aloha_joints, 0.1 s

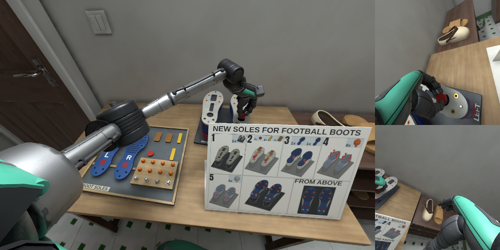R joints -2 128 36 88 117 -77 21, 481 -336 551, 0 0 -100, 100 0 0, 96, tips 15 -12 123, 21 106 124, 4 106 125, -13 107 122, -28 104 102. L joints 72 14 -60 67 57 -65 5, 629 -16 161, -3 1 -100, -77 64 3, 14, tips 15 -33 124, 24 -61 125, 6 -62 124, -11 -42 56, -22 -42 51. Torso joints 258. Base. Head 20 39. Camera 128 28 554, 66 27 -71, 34 -94 -4
[1.261, 0.248, -1.053, 1.175, 0.988, -1.141, 0.086, 0.15, 0.015, -0.033, 0.124, 0.024, -0.061, 0.125, 0.006, -0.062, 0.124, -0.011, -0.042, 0.056, -0.022, -0.042, 0.051, -0.029, 2.239, 0.637, 1.540, 2.049, -1.348, 0.359, 1.00, 0.015, -0.012, 0.123, 0.021, 0.106, 0.124, 0.004, 0.106, 0.125, -0.013, 0.107, 0.122, -0.028, 0.104, 0.102, 0.258, 0.000, 0.000, 0.000, 0.349, 0.681]

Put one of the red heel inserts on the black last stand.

[1.258, 0.240, -1.058, 1.167, 0.970, -1.131, 0.098, 0.00, 0.017, -0.044, 0.120, 0.023, -0.056, 0.123, 0.006, -0.058, 0.123, -0.011, -0.043, 0.056, -0.022, -0.042, 0.051, -0.029, 2.239, 0.637, 1.540, 2.049, -1.349, 0.359, 1.00, 0.015, -0.012, 0.123, 0.021, 0.106, 0.124, 0.004, 0.106, 0.125, -0.013, 0.107, 0.122, -0.028, 0.104, 0.102, 0.258, 0.000, 0.000, 0.000, 0.349, 0.680]
